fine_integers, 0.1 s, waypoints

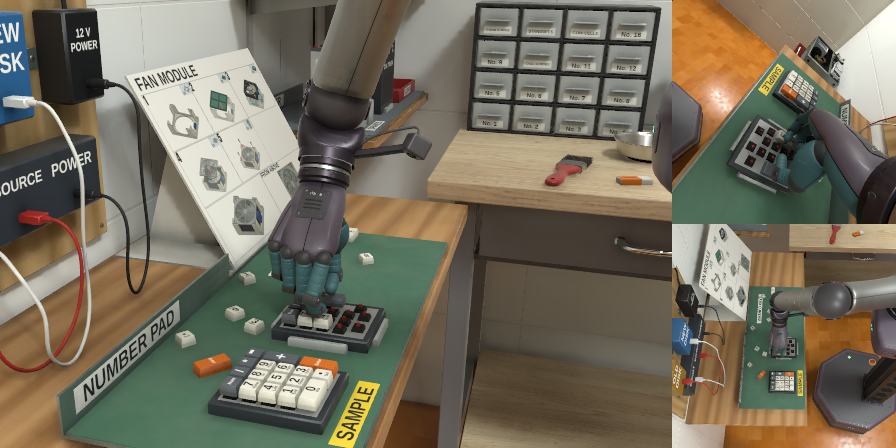R 470 133 40, 2 -13 -99, -19 97 -13, 11, tips 17 29 107, 17 67 112, 7 44 74, -10 40 66, -21 39 59. Base. Camera 105 791 398, 44 -83 -33, -88 -47 1
47010,13275,4037,-3015,31080,-1995,1147,1742,2879,10655,1666,6697,11177,667,4356,7438,-988,3998,6578,-2106,3923,5929,0,0,0

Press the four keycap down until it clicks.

48220,11414,4846,502,31649,-2087,1401,1744,2871,10656,1555,7202,11417,664,4364,7367,-994,4039,6596,-2150,3929,5832,17,-26,6
